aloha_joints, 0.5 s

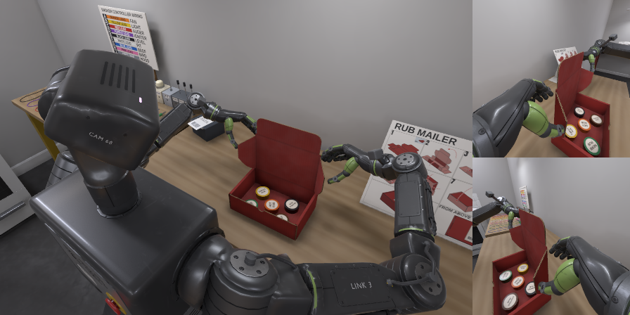R joints 62 43 -53 68 123 -66 -24, 564 -160 202, -28 64 -72, 74 62 26, 67, tips 15 6 125, 21 88 125, 4 88 125, -13 89 122, -27 91 109. L joints 47 32 -24 78 97 -73 -10, 554 132 201, -24 -66 -71, -79 56 -26, 68, tips 15 -5 125, 21 -88 125, 4 -88 125, -13 -89 122, -28 -91 109. Torso joints 426. Base. Camera -102 -349 797, 60 49 -64, 59 -80 -6
[0.812, 0.564, -0.426, 1.358, 1.691, -1.266, -0.167, 0.70, 0.015, -0.005, 0.125, 0.021, -0.088, 0.125, 0.004, -0.088, 0.125, -0.013, -0.089, 0.122, -0.028, -0.091, 0.109, 1.081, 0.743, -0.921, 1.180, 2.149, -1.148, -0.414, 0.70, 0.015, 0.006, 0.125, 0.021, 0.088, 0.125, 0.004, 0.088, 0.125, -0.013, 0.089, 0.122, -0.027, 0.091, 0.109, 0.426, 0.000, 0.000, 0.000]

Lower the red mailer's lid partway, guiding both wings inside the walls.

[0.811, 0.473, -0.440, 1.339, 1.702, -1.238, -0.143, 0.70, 0.016, -0.006, 0.124, 0.021, -0.087, 0.125, 0.004, -0.088, 0.125, -0.013, -0.089, 0.122, -0.028, -0.091, 0.108, 1.054, 0.659, -0.906, 1.183, 2.173, -1.131, -0.378, 0.70, 0.015, 0.005, 0.125, 0.021, 0.088, 0.125, 0.004, 0.088, 0.125, -0.013, 0.089, 0.122, -0.027, 0.091, 0.109, 0.426, 0.000, 0.000, 0.000]
